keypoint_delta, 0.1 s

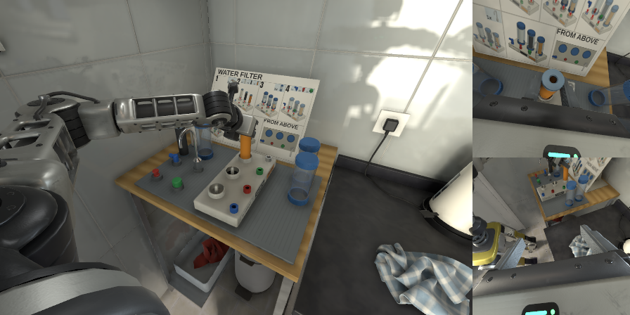R 371 131 51, -58 59 56, 65 -7 76, 110. L 32 303 566, 36 65 67, 88 0 -47, 34. Base. Head 41 35. Camera 1308, 0 58 82, 100 0 0

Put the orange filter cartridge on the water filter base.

R500500500 L500500500519500489481500510 B500500500
